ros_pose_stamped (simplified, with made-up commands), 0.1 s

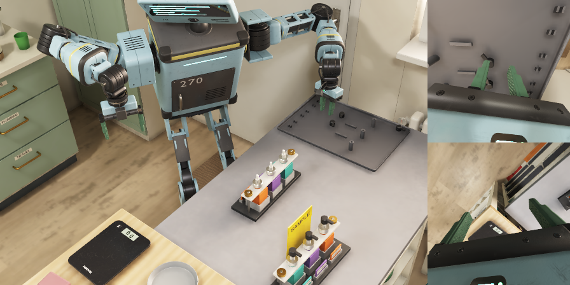R 402 -362 325, 0 0 -100, 0 100 0, 110. L 255 484 86, 0 0 -100, -93 -36 0, 35. Base. Camera 1808 -424 1362, -75 20 -63, 30 95 -6
right_pose: {position: {x: 0.4024, y: -0.3619, z: 0.3249}, orientation: {x: 0.000, y: 1.000, z: 0.000, w: 0.002}}
right_gripper: {position: 0.1100}
left_pose: {position: {x: 0.2550, y: 0.4839, z: 0.0859}, orientation: {x: 0.826, y: -0.564, z: -0.001, w: 0.002}}
left_gripper: {position: 0.0352}
base: {forward: 0.0000, left: 0.0000, turn_left: 0.000}

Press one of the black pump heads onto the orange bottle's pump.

right_pose: {position: {x: 0.4025, y: -0.3620, z: 0.3241}, orientation: {x: 0.000, y: 1.000, z: 0.000, w: 0.001}}
left_pose: {position: {x: 0.2381, y: 0.5294, z: 0.0724}, orientation: {x: 0.886, y: -0.463, z: -0.002, w: 0.000}}
